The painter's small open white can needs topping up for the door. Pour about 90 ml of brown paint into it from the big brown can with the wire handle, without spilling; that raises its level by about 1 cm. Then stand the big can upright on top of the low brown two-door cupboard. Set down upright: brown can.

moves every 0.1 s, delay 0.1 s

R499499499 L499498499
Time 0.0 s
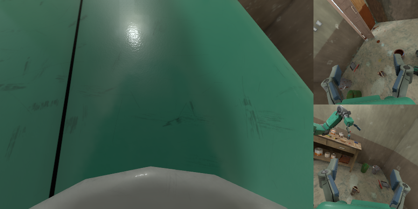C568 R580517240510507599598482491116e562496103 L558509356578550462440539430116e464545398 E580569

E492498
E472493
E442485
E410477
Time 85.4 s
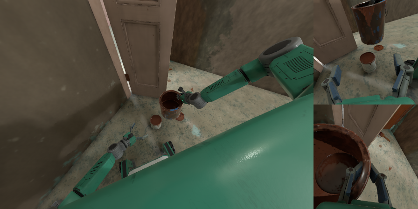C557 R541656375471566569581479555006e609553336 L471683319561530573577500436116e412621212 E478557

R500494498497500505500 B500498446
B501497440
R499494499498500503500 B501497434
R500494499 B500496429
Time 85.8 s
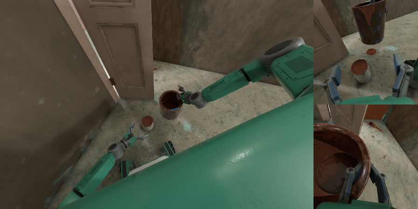C557 R541656375469567568581482555006e610553335 L471683319561530573577500436116e413621212 E478557

R500494498498500504500 B500496425
R500494498497500504500 B501496422
B501496420
R499494498 B501496418
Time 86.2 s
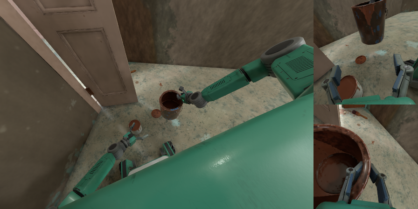C557 R541656375469567567582483555006e611553335 L471683319561530573577500436116e412621212 E478557

R500495497498500503500 B500496417
B500496417
R500494498 B501496418
R500494499498500503500 B501497421
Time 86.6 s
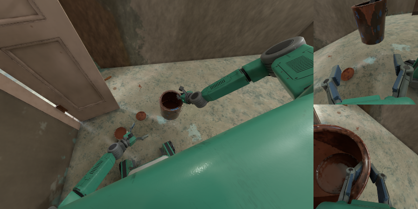C557 R541656375469567567582483555006e611553335 L471683319561530573577500436116e412621212 E478557

B501497424
B501496427
R499494498 B501496431
B500497436
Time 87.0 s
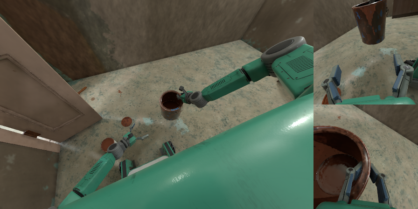C557 R541656375468568567582484555007e611553335 L471683319561530573577500436116e412621212 E478557

B500497442
B500498449
B501498456
B501498463
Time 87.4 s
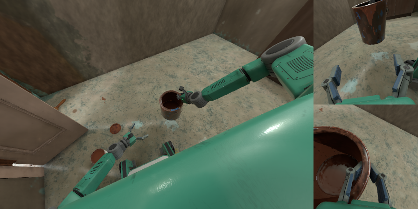C557 R541656375468568567582484555007e611553335 L470683319561530573577500436116e412621212 E478557

B500499470
B500499479
R500494498498500502500 B500499487
B500500494
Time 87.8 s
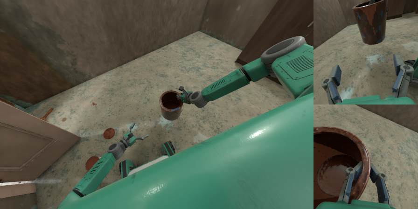C557 R541656375468568567582484555007e610553335 L470683319561530573577500436116e412621212 E478557

R500494498498500503500 B501503492
B502508481
B503513466
B504518454
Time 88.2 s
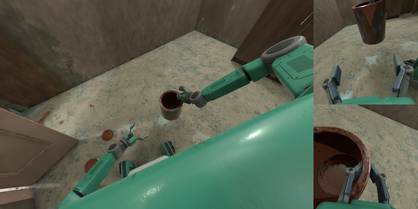C557 R541656375468568566582484556007e610552335 L470683318561530573577500436116e412621211 E478557

B505522444
B505524435
R499494498499500503500 B506526429
B507527426
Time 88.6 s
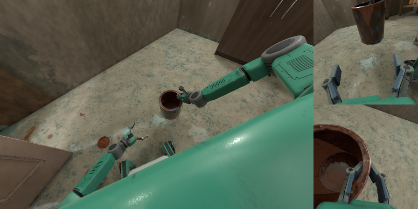C557 R541656375469568566582484555007e610552335 L470683318561529573577500436116e412621212 E478557

B507527426
R500494499 B507526428
B506525433
B505522441
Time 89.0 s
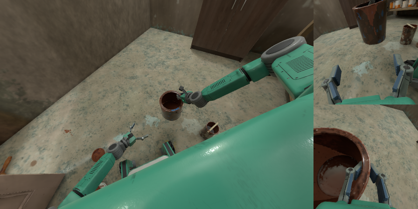C557 R541656375468568566582484555008e611553335 L470683319561529573577500436116e412622212 E478557

B504518451
B504514463
B502509476
R500495499498500502500 B501504489
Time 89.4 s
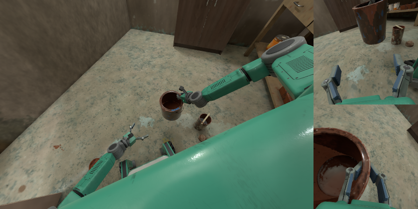C557 R542656375468568566582484555008e611553335 L471683319561530573577500436116e413621212 E478557

R500494498
hold
R500494498499500503500
hold
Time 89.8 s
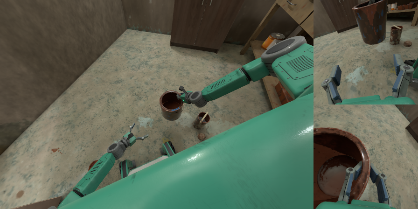C557 R541656375468568566582484556008e611553335 L471683319561530573577500436116e412621212 E478557

hold
hold
R500494498
hold
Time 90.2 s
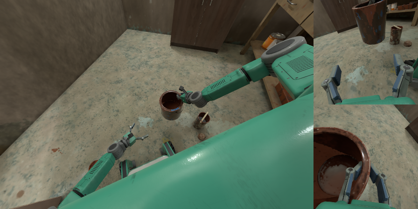C557 R541656375468568566582484555008e611553335 L471683319561530573577500436116e412621212 E478557

L494495497499498500500
L486491494498495501500
L475485490496490502500
L465480487494487502500
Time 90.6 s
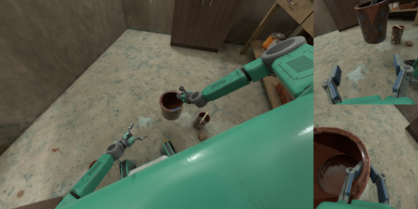C557 R541656375468568566582484556008e611553335 L468682317558531575579499439116e409621209 E478557

L459478484493485502500
L457477484493484502500
L457476483493483503500
L457476483492483503500
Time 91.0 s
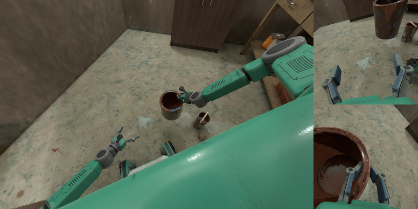C557 R541656375468568566582484555008e611553335 L451673311540542582591497458116e390614201 E478557

L457477482492484502500
L457478481493484502500
L457481477493483503500
L458485471493483503500
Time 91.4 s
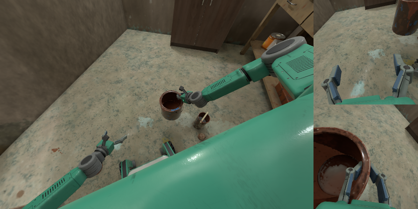C557 R542656375468568566582484556008e611553335 L432664303517553583598497482116e376604195 E478557

L462493463493485502500
L467500458494487501500
L474507454495488501500
L480513452496490500500
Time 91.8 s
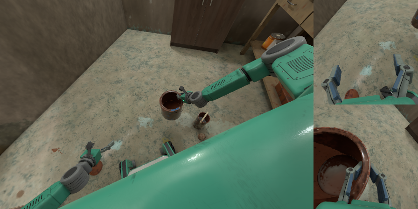C557 R542656375468568566582484556008e611553335 L416660288497562578600499505116e369595183 E478557

L485517451497492500500
L486518451497493500500
L488519450497493500500e504488473
L489520450497493500500e503489478
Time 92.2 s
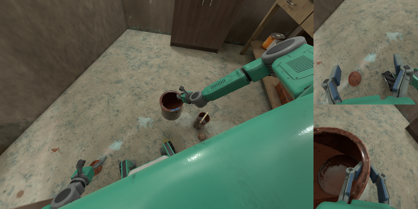C557 R542656376468568566582484556008e611553335 L408667267487567573598499518116e368588171 E478557

L492522451497493499500e499490487
L494524452497494499500e501494489
L497524455497494499500e507498487
L500524459496494499500e510502488
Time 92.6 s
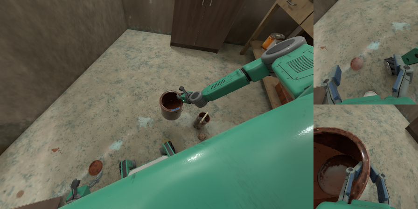C557 R542656376468568566582484556008e611553335 L404677246481570568596499527116e369583163 E478557

L503524462496495499500e511504489
L505525463496495499500e513507490
L507526463496495499500e514508491
L507527464496495498500e515509492
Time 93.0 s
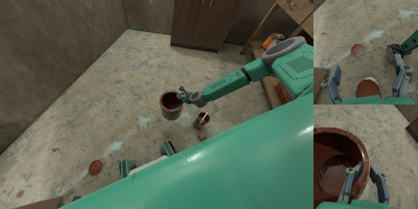C557 R542656376468568566582484555008e611553336 L405688229477574563594499535116e374585158 E478557

L508527465496495498500e516510492
L508527465496495499500e517510492
L509526465496496499500e518511493
L508526466496496498500e518510494
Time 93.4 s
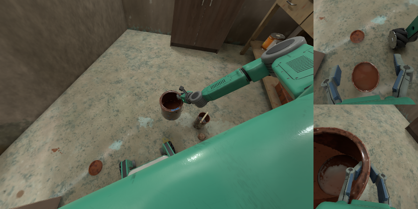C557 R542656376468568566582484556008e611553336 L409700213474578556591500542116e381589155 E478557

L507522471497496498500
L505516479498497499500
L503509487498498499500
hold
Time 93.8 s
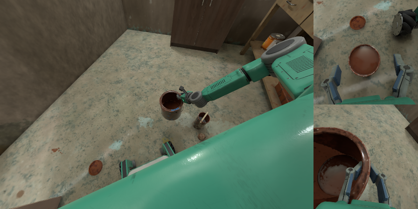C557 R542656376468568566582484555008e611553336 L412710201473581552588500547116e388593153 E478557

hold
hold
hold
hold
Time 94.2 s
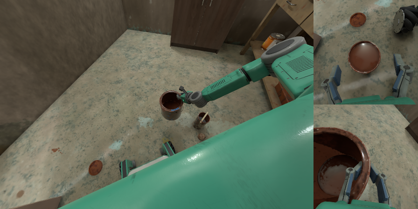C557 R542656376468568566582484555008e611553336 L412711200473582551588500547116e388594153 E478557

L500500501
L500501501
hold
hold
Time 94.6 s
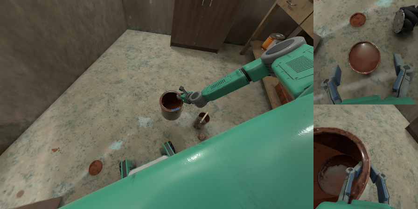C557 R542656376468568566582484555008e611553336 L412711200473582550588500547116e388594153 E478557

L498507500
L496515501500499501500
L494518503
L495518503500499500500
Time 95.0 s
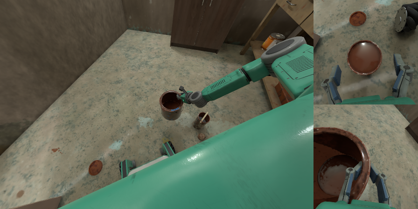C557 R542656376468568566582484556008e611553336 L411715201472582550588500548116e390596154 E478557

L495515503
L497511504
L496509505
L497509505
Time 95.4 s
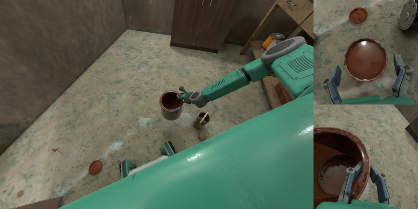C557 R542656376468568566582484555008e611553336 L409721202472582550587500548116e393600158 E478557

L497508505e507506503
L497507505e506505503
L499504502
L499501502
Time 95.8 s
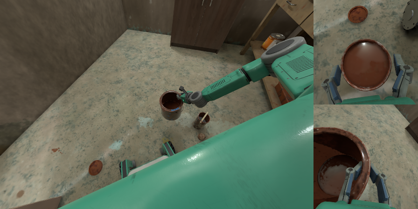C557 R542656376468568566582484555008e611553336 L408725204472582550587500549116e395603160 E478557

hold
L500500499501500500460
L500499499501500500460
L500499500500500500460
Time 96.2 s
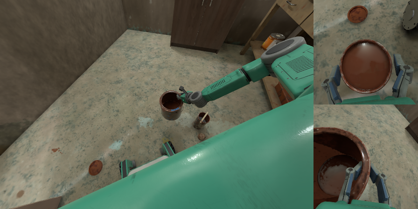C557 R542657376468568566582484555008e611553336 L408726205472582550587500548116e395604160 E478557

L500499500500500500460
L501500500500500500490
L501500500500500500490
L501500500500500500490
